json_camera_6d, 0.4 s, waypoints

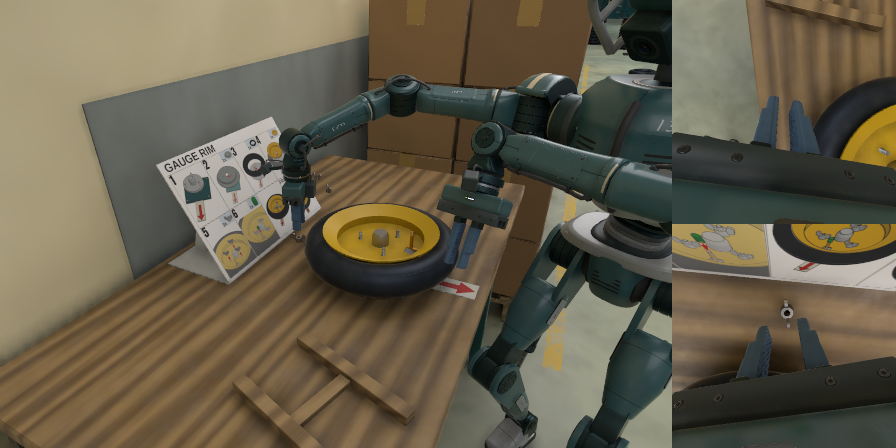R -95 -6 1108, 0 87 49, 16 -48 86, 31. L 210 62 754, -28 95 12, -70 -28 66, 14. Base. Camera 584, -2 -88 -48
{"right": {"position": [-0.095, -0.006, 1.108], "rotation": [-0.986, -0.081, 0.143, 0.164, -0.481, 0.861], "gripper": 0.031}, "left": {"position": [0.210, 0.062, 0.754], "rotation": [-0.660, -0.103, -0.744, -0.698, -0.284, 0.658], "gripper": 0.014}, "base": [0.000, 0.000, 0.000]}

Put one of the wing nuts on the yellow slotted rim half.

{"right": {"position": [-0.098, 0.007, 1.118], "rotation": [-0.980, -0.084, 0.181, 0.199, -0.473, 0.858], "gripper": 0.031}, "left": {"position": [0.210, 0.062, 0.754], "rotation": [-0.660, -0.102, -0.744, -0.698, -0.284, 0.658], "gripper": 0.014}, "base": [0.000, 0.000, 0.000]}
